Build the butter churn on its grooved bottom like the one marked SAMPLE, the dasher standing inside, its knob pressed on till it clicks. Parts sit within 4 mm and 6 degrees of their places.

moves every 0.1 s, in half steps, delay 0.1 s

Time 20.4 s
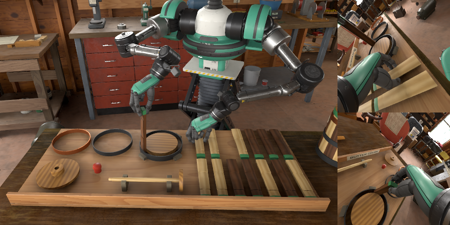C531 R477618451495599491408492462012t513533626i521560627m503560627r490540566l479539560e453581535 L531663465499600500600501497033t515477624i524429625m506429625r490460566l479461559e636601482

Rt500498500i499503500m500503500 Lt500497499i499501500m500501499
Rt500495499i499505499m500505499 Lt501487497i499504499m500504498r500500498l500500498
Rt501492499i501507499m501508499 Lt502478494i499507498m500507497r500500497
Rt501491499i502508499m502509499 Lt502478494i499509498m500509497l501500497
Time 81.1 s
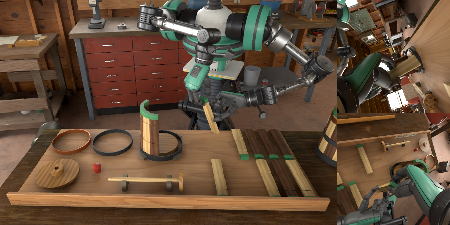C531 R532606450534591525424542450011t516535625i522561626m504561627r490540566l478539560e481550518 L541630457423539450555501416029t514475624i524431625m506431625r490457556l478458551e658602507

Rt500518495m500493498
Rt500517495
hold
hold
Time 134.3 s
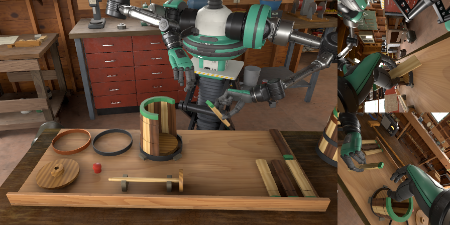C531 R517599467502600498554498416032t515524625i524570626m506570625r490540566l479539560e443545549 L550631466425559470543510410029t515475624i524431625m506431625r490457556l478459551e663579498

R520494491493422477500 L475488499473534521500
R520498491489422475500 L482492499482524515500
R521500492490422473500 L491494499490512508500
R521500492489424475500 L496498502495504504500
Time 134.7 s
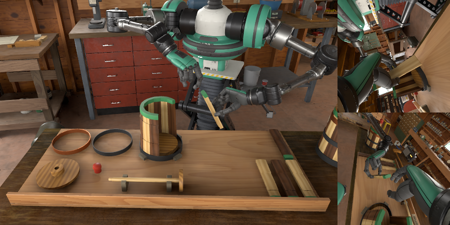C531 R522598465519598499588482457032t515524625i524570626m506570625r490540566l479539560e444562543 L545629466414546478525501403029t515475624i524431625m506431625r490457556l478459551e659588497

R522498490488422474500e549556441
R524498491488424474500 L500500500
R523502493490432478500
R522510494492446481500
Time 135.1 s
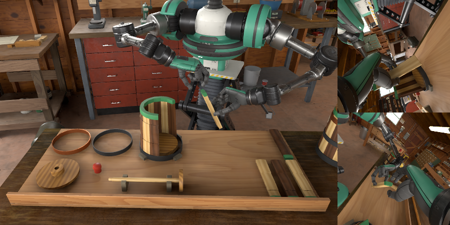C531 R527598464536593506593464508032t515524625i524570626m506570625r490540566l479539560e455572531 L545629466414545478525500403029t515475624i524431625m506431625r490457556l478459551e659589497

R515512498495466490500
R510510499498484496500
R503508502
hold
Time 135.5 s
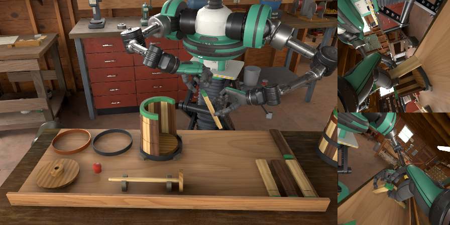C531 R530599463539591510588459523032t515524625i524570626m506570625r490540566l479539560e462574527 L545629466414545478525500403029t515475624i524431625m506431625r490457556l478459551e659589497

R500502500
R500500500500500500500
hold
hold
R506506501499500502500t500502500i500499500m500499500
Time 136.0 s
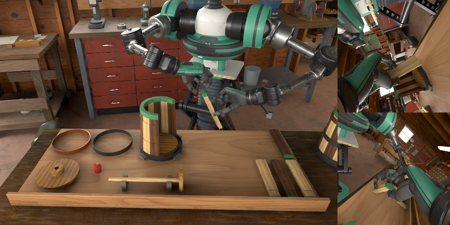C531 R530600463539591510588460523032t515524625i524570626m506570625r490540566l479539560e462575527 L545629466414545478525500403029t515475624i524431625m506431625r490457556l478459551e659589497

R511514502498498503500t500508498i500496499m500497499r500500499l500500499
R517524503t500503500i500499500m500499500r499500500
R517528503t500507498i500496499m500497499r500500499e504504498
R512526503499500502500t500497501i500500501m500499501r500500501l501500500e501502498
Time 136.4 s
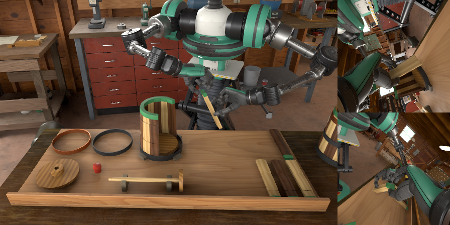C531 R532604464538592510589461525025t515528624i524568625m506569625r490540566l478539559e463576526 L545629466414545477525500403029t515475624i524431625m506431625r490457556l478459551e659589497

R508518502
R503510502i500501500
hold
hold
